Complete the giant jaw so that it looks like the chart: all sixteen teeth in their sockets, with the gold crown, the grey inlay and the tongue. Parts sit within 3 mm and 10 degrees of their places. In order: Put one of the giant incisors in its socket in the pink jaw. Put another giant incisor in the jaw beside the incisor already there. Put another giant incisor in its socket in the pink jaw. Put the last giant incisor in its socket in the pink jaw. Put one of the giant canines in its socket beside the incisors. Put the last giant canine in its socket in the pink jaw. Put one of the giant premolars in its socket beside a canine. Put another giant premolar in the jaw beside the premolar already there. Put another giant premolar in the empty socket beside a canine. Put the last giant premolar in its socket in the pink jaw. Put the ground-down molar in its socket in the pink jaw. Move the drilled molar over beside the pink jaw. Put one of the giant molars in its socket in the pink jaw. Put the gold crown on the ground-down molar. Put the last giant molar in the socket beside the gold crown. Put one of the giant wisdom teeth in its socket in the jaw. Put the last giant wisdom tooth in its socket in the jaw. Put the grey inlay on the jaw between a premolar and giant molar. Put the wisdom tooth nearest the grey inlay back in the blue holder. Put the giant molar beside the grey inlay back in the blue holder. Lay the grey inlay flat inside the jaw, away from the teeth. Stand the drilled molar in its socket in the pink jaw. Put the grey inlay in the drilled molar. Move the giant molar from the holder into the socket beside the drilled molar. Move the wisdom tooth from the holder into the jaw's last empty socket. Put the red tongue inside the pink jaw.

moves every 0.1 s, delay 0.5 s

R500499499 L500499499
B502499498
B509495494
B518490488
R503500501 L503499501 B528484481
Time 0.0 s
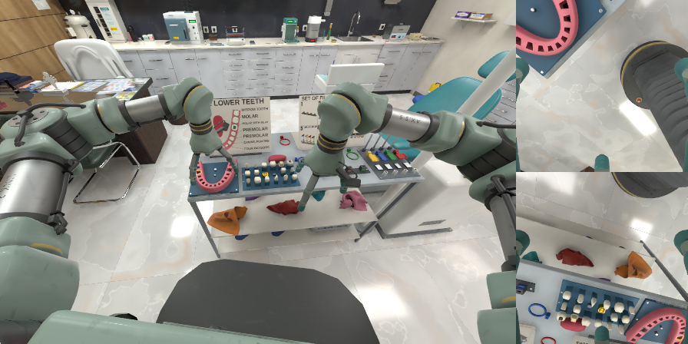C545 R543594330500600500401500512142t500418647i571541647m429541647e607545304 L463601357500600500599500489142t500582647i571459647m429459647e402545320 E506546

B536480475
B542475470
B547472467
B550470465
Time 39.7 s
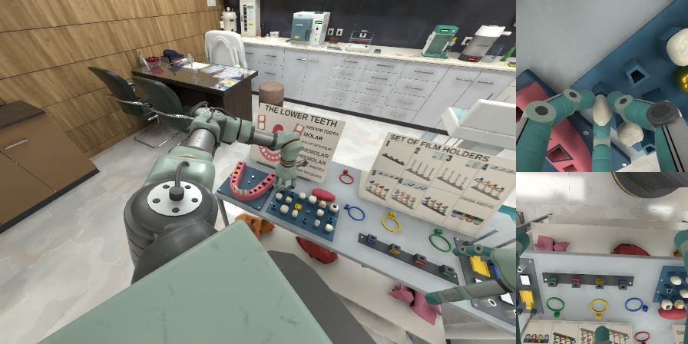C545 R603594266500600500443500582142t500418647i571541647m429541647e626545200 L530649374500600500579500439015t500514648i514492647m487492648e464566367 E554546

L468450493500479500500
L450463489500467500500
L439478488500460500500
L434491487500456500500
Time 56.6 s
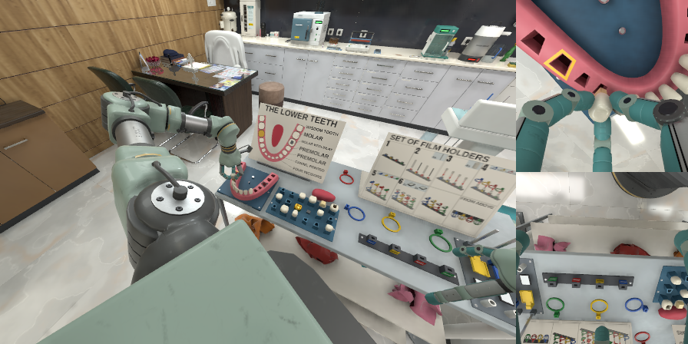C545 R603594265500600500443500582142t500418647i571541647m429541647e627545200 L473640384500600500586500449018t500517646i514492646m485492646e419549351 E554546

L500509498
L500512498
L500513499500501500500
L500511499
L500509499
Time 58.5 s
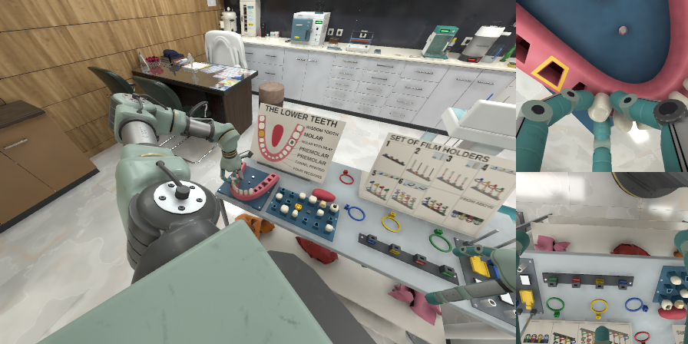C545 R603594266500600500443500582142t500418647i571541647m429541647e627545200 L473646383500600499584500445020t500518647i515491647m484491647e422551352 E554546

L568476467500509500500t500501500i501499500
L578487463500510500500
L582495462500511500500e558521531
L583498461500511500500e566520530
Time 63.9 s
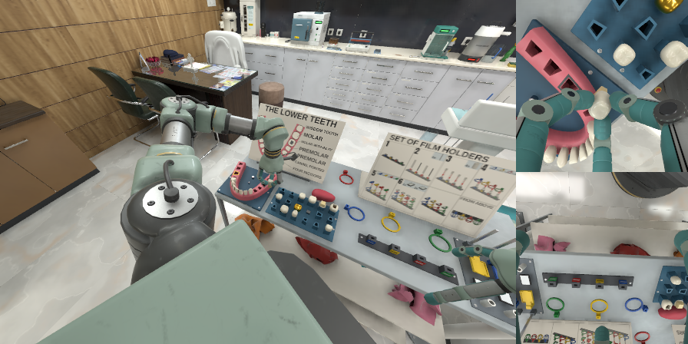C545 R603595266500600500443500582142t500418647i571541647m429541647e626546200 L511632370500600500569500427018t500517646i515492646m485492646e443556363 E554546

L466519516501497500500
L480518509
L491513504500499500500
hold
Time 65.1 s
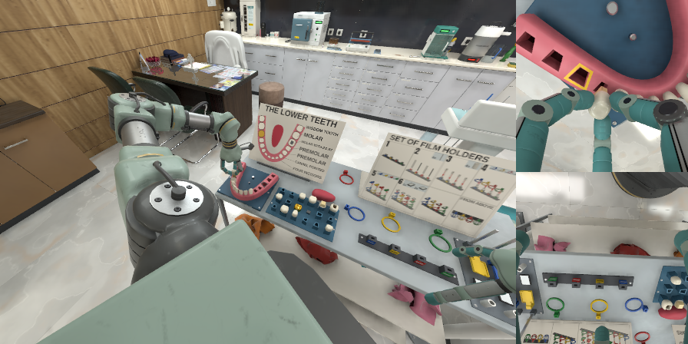C545 R603595265500600500443500582142t500418647i571541647m429541647e627546200 L474639390500600500578500437018t500517646i515492646m485492646e421550352 E554546

hold
hold
Lm514506493
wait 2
L499500498502500500500
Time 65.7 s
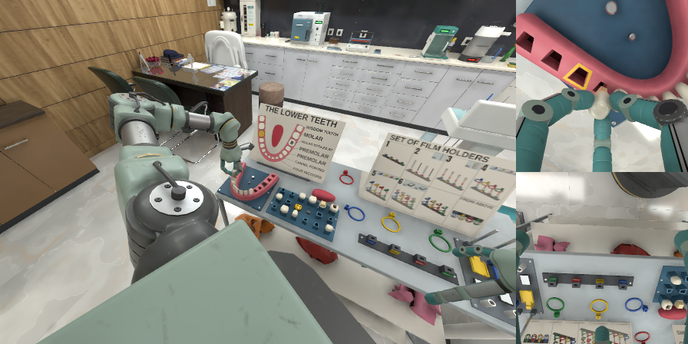C545 R603595265500600500443500582142t500418647i571541647m429541647e627546200 L474639390500600500578500437018t500517646i515492646m485492646e421550352 E554546

L499502498503501500500
L499506498
L499509498
L499512498
L500513499501500499500
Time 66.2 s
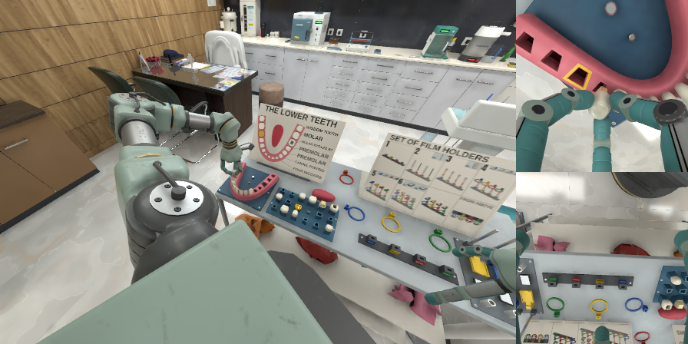C545 R603595266500600500443500582142t500418647i571541647m429541647e627546200 L474639390500600500578500437018t500516646i515492646m486492646e422550352 E554546

L500511499
L500509499
hold
hold
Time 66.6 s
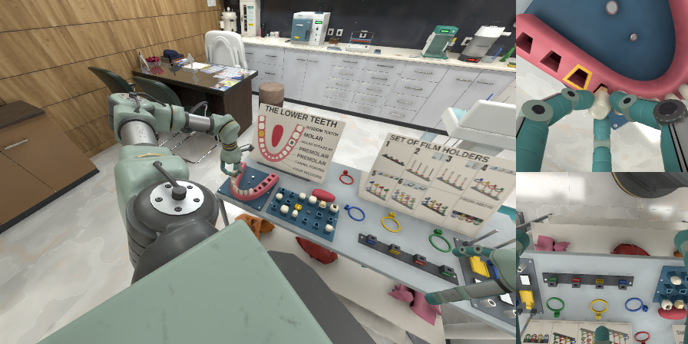C545 R603595266500600500443500582142t500418647i571541647m429541647e627546200 L474641390500600502577502437018t500516646i515492646m486492646e421550352 E554546

hold
hold
Lt500495498i492504497m507504497
L500497499t500501500i499500500m501500500
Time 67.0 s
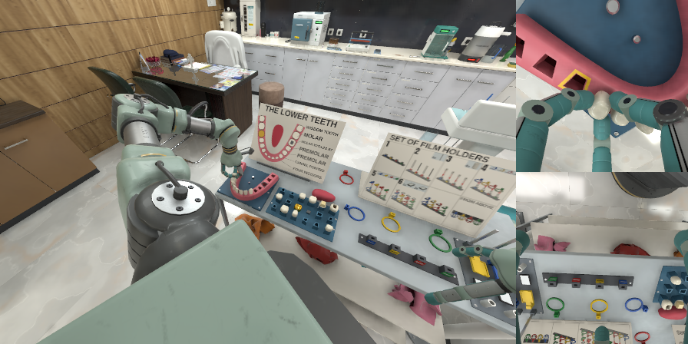C545 R603595266500600500443500582142t500418647i571541647m429541647e627546200 L474645390500600503577501437018t500516646i515492646m485492646e422551353 E554546

L500496499t500502500i501499500m499499500
L501493498t500503500i502499500m498499500
L504481496500502500500t500503499i503498499m497498499
L510469491500505501500t500503500
L526466481500511501500m497498500
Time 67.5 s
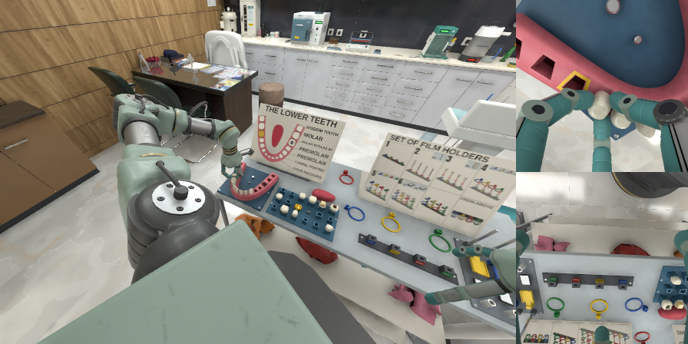C545 R603595266500600500443500582142t500418647i571541647m429541647e627546200 L474646390501600503577501437018t500516646i515492647m485492646e423551353 E554546

L543472469500518501500
L558483460500523501500t500501500i501499500
L564491456500526501500t500501500
L566496455499527501500t500501500
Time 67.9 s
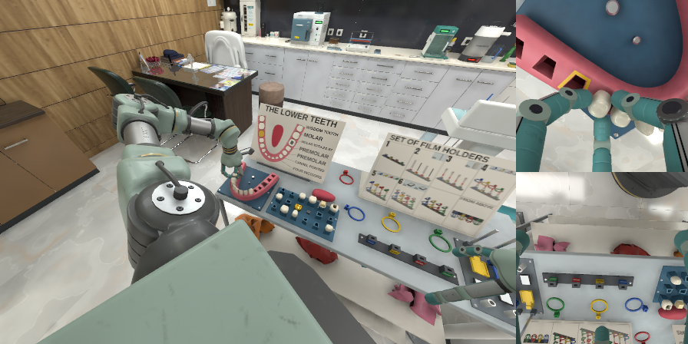C545 R603595265500600500443500582142t500418647i571541647m429541647e627546200 L474644389501600503577501436023t500520646i517490647m483490647e422551353 E554546

L566498455499528500500e549516524
L566498455499528500500
L566498454499528500500
L566497454500527500500
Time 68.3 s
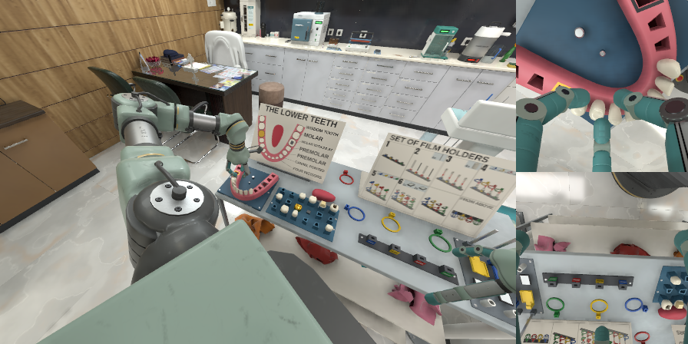C545 R603595266500600500443500582142t500418647i571541647m429541647e627546200 L485636383500600503567502426028t500522646i519489646m480489647e424551354 E554546

L566498454499527501500
L566498454500527500500
L566498455499527500500
L566499454499527500500
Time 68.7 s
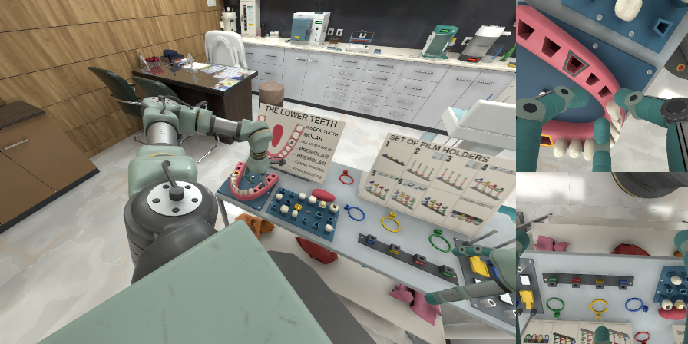C545 R603595266500600500443500582142t500418647i571541647m429541647e627546200 L505635369500600502542502409030t500522646i520488646m480489647e437556361 E554546

L566498454499527500500
L566498454500528500500
L565499455500527500500
L564502456500527500500
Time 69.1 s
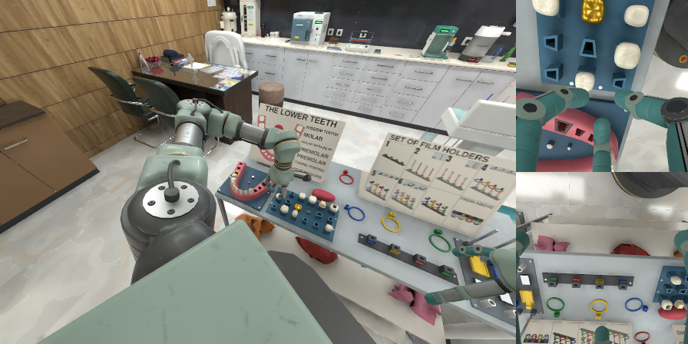C545 R603595266500600500443500582142t500418647i571541647m429541647e626545200 L525635355500600501514501401030t500523646i520488646m480489647e457560367 E554546

L559509458499525500500
L546520467499520499500
L531532477500513499500
L516537488500507499500
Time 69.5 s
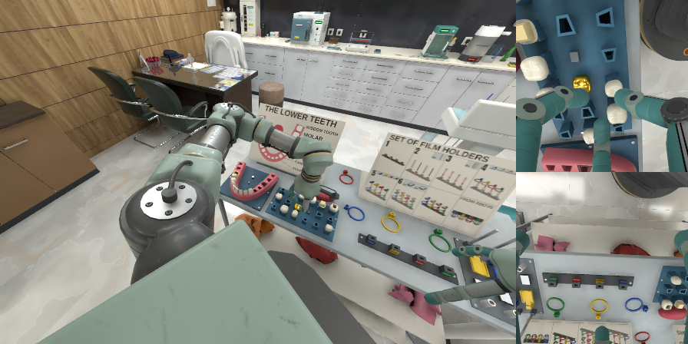C545 R603595266500600500443500582142t500418647i571541647m429541647e626545200 L545635341500600501485500401030t500523646i520488646m480489647e481563367 E554546

L506534494
L501522498
L499512499
hold
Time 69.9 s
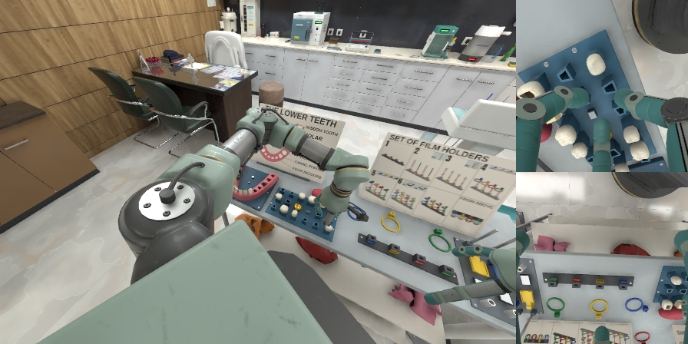C545 R602595266500600500443500582142t500418647i571541647m429541647e626545200 L564637329500600500459500409030t500523646i520488646m480489647e503565362 E554546

hold
hold
hold
hold
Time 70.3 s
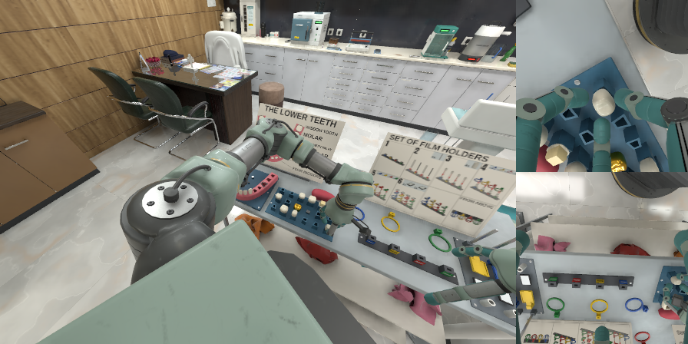C545 R602595265500600500443500582142t500418647i571541647m429541647e626545200 L568648326500600500453500412030t500523646i520488646m480489647e508571359 E554546

hold
L498499500
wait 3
Lt500497500i497502500m504502500
Lt500496500
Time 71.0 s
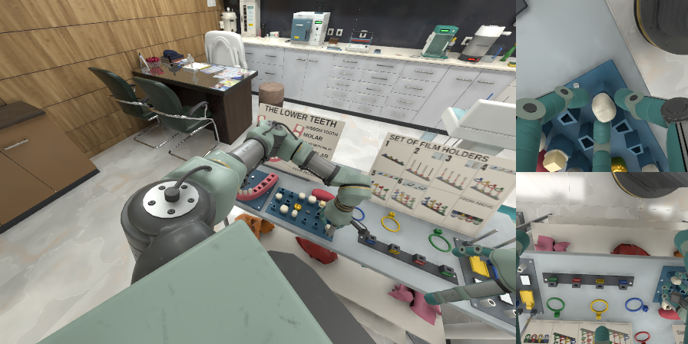C545 R602595265500600500443500582142t500418647i571541647m429541647e626545200 L568649326500600500453500412030t500523646i520488646m480489647e508572358 E554546

Li496502500m504503500
Lt500496500i496502500m504503500
Lt500496500i496502500m504503500
Lt500499500i498501499m503501499
Lt500496498i494504497m508504496
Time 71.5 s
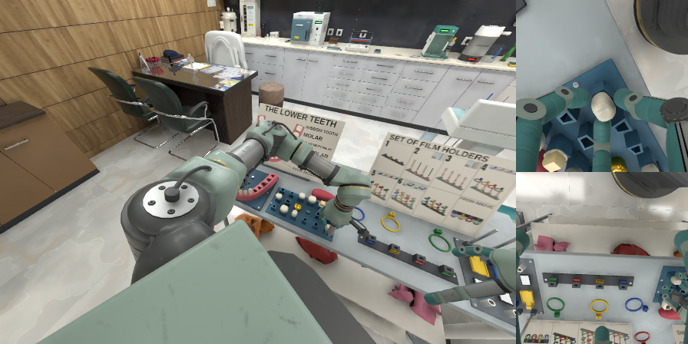C545 R602595265500600500443500582142t500418647i571541647m429541647e626545200 L568649326500600500453500412027t500521646i519489646m482489647e508572359 E554546

Lt500492495i489507493m513507492
L499496500t500490495i487508493m513508492
L499480499
L498462500500498500500m511508494
L490448505500490500500i488506494
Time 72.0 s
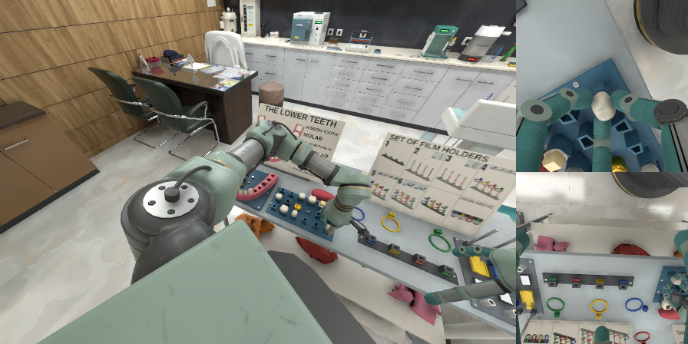C545 R602595266500600500443500582142t500418647i571541647m429541647e626545200 L568649326500600500453500412021t500518647i516490647m484491648e508572359 E554546

L480445511500479500500m510508494
L467457519500466500500
L458473525500456500500i491507495m508509495
L452487528500450501500
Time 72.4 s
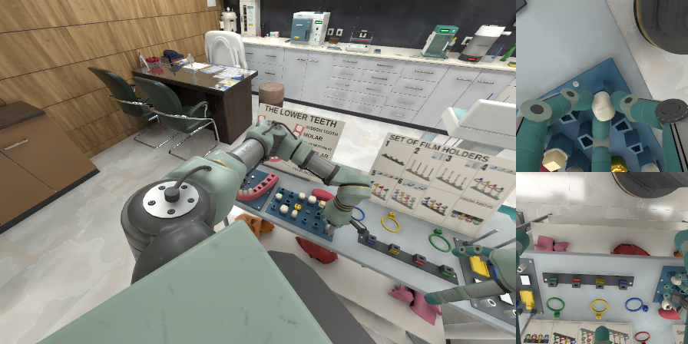C545 R602595265500600500443500582142t500418647i571541647m429541647e626545200 L568649326500600500453500412017t500517646i515492646m487491646e508572359 E554546

L450495530500447501500
L450498530500446501500
L450499530500446500500
L450499529500446500500
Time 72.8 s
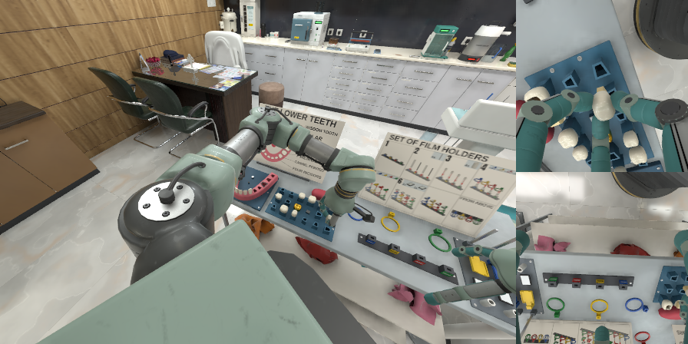C545 R602595266500600500443500582142t500418647i571541647m429541647e626545200 L564633329501600500469500405016t500517646i514491645m488491645e502563363 E554546

L450498529500447500500
L450498529500447500500t500490495i491508494m507510494
L450499530500447501500
L450499530500446501500
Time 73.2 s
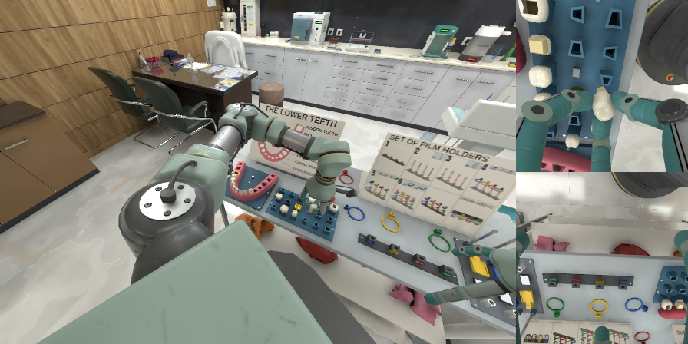C545 R602595265500600500443500582142t500418647i571541647m429541647e626545200 L549630338500600500522500403016t500518646i514491645m488492646e485563367 E554546

L450499530500446501500
L450498529501446500500i492507495m507509495
L450498529501446500500
L450500528501447500500
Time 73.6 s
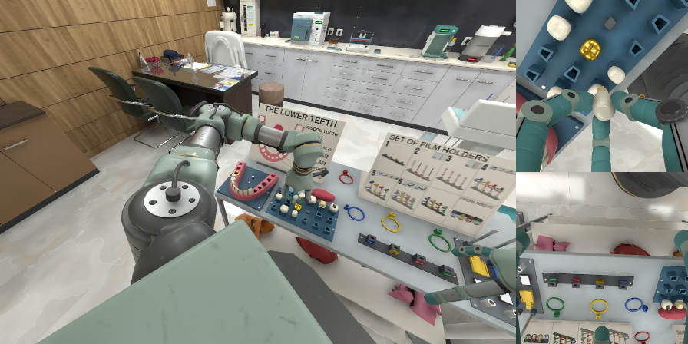C545 R603595266500600500443500582142t500418647i571541647m429541647e626545200 L534630347500600500572499430016t500518646i514492645m488492645e467564367 E554546

L452502528500449500500
L458508525500455500500
L465515521500462500500i493507496m506509496
L476521514501474500500
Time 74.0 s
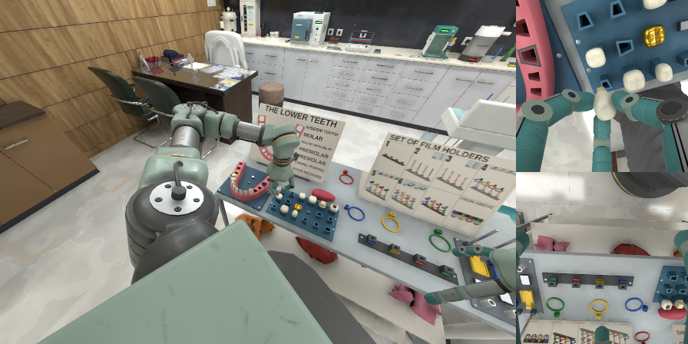C545 R603595266500600500443500582142t500418647i571541647m429541647e626545200 L519631357500600500598500481016t500518646i514492645m488493645e449562365 E554546

L485524508501484500500
L493519502
hold
L499503498500499500500
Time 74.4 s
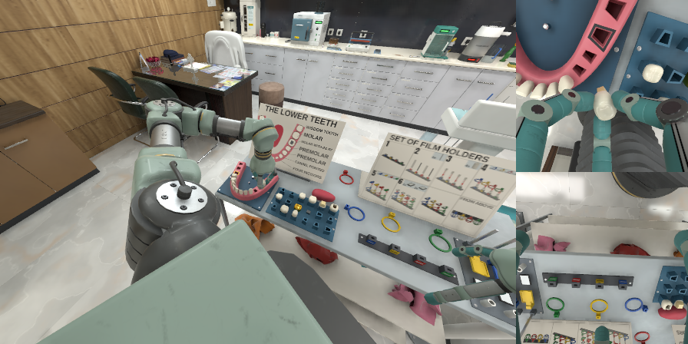C545 R603594266500600500443500582142t500418647i571541647m429541647e627545200 L504631366500600500594500535016t500518646i514492645m488493645e436557360 E554546

hold
hold
hold
Lt500488495i493508496m507507496
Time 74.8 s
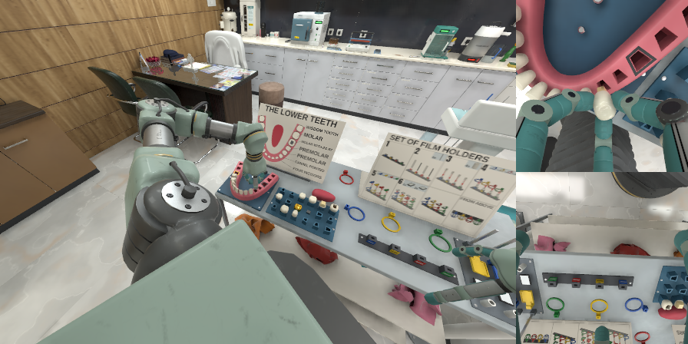C545 R603595266500600500443500582142t500418647i571541647m429541647e627545200 L498638370500600500583500556016t500518646i514492645m487494645e432557358 E554546

hold
hold
L501499498
hold
hold
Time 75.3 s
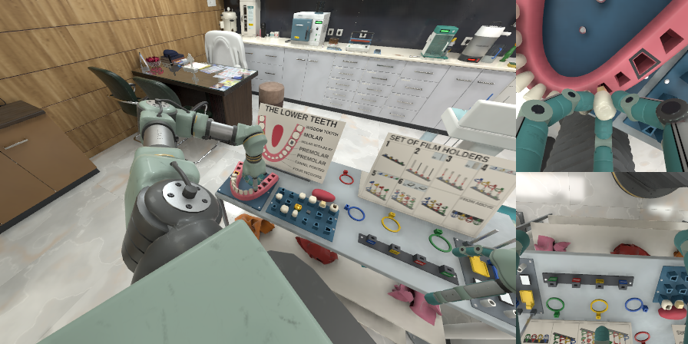C545 R603595266500600500443500582142t500418647i571541647m429541647e627545200 L498640370500600500582500557016t500518646i514492645m487494645e432557358 E554546

Li493509495m506506496
hold
hold
L500499498501495499500
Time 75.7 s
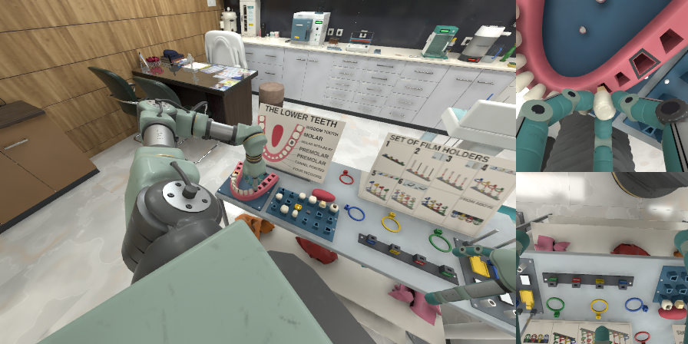C545 R603595266500600500443500582142t500418647i571541647m429541647e627545200 L498640370500600500582500557016t500518646i514492645m487494645e432557358 E554546

L500500497501490498500
L500500496502485497500
L499501496502484497500
L499505497501487498500
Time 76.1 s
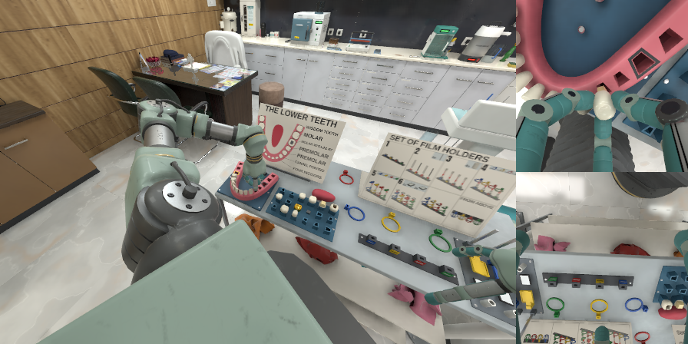C545 R603595266500600500443500582142t500418647i571541647m429541647e627545200 L498640370500600500582500557016t500518646i515493645m487494645e432557359 E554546

L499509498
L500513499t500488494m505507497
L500513499
L500512499
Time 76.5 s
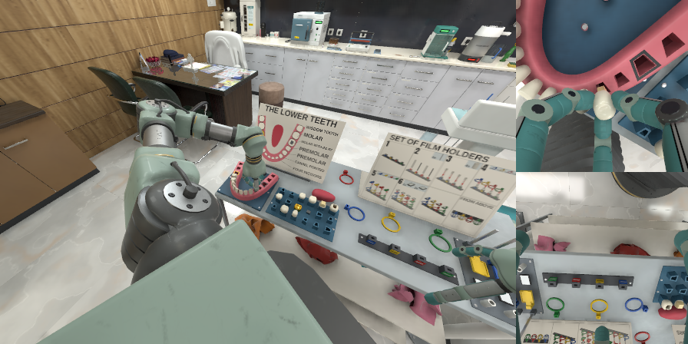C545 R603595266500600500443500582142t500418647i571541647m429541647e627545200 L498640370502600501576498565016t500518646i515493645m487494645e432557358 E554546

L500509498
hold
hold
hold
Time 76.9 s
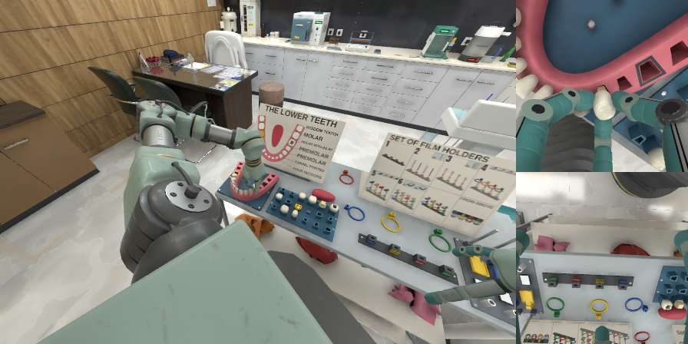C545 R603595266500600500443500582142t500418647i571541647m429541647e627545200 L498643369503600502570497572016t500518646i515493645m487494645e432557358 E554546

hold
Lt500494498i496504498m502503499
L499498499t500499500i499500500m500500501
L499497499t500501500i501499500m499499500
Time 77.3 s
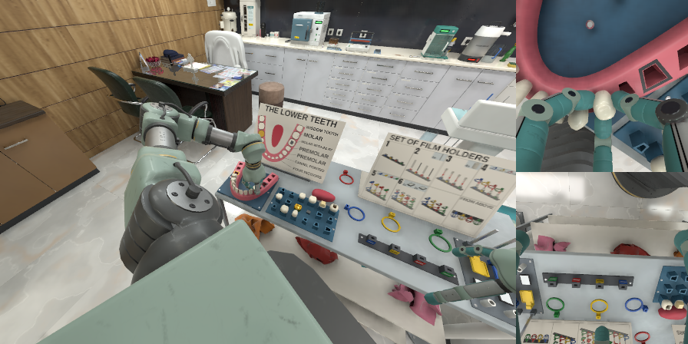C545 R603595266500600500443500582142t500418647i571541647m429541647e627545200 L498646369503600502570497572016t500518646i515493645m487494646e433559358 E554546

L499493499t500502500i503499500m498499500
L500478498501501500500t500502499i503498500m497499499
L503462496501503500500
L515454488501514500500m497498500
L528458479500526501500i501499500m497497500
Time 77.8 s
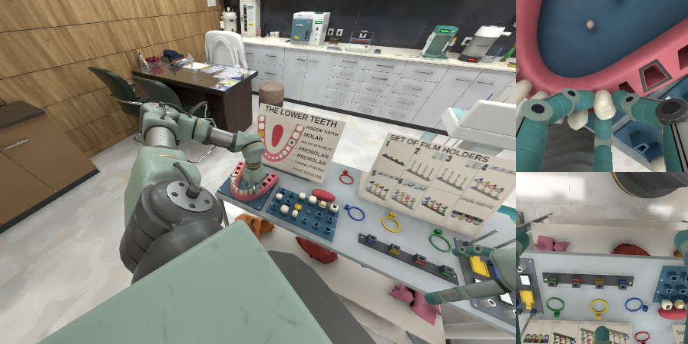C545 R603595266500600500443500582142t500418647i571541647m429541647e627545200 L498646369503600502570497572018t500519647i515493646m486493646e433559359 E554546

L541471470500538502500t500501501i501498501m497497501
L549484465500544502500
L552493463500547502500
L553497463500548502500i501499500e559518517
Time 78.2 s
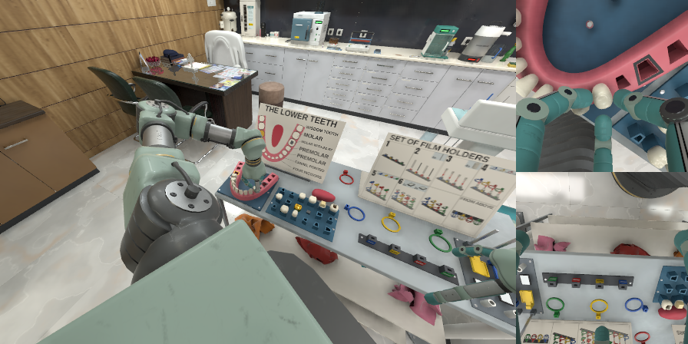C545 R603595265500600500443500582142t500418647i571541647m429541647e627545200 L499640369503600502571496570024t500521646i518491646m484492646e431557358 E554546

L553498462500549502500
L552499462500549501500
L551505463500547501500
L547514466500543501500
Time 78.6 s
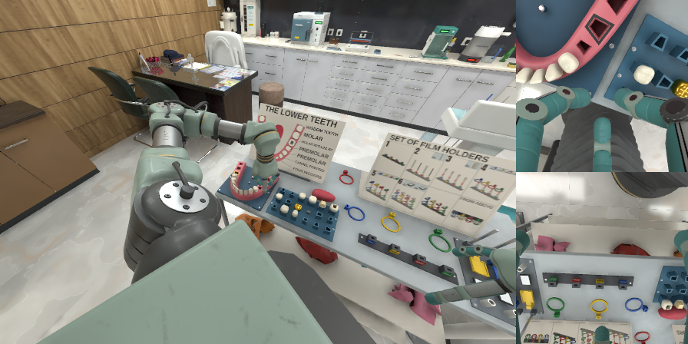C545 R603595266500600500443500582142t500418647i571541647m429541647e627545200 L511631361502600501592497539028t500522647i519489646m481489646e438559361 E554546

L535528474500532501500
L522540483500521500500
L510543491500510500500
L503538496
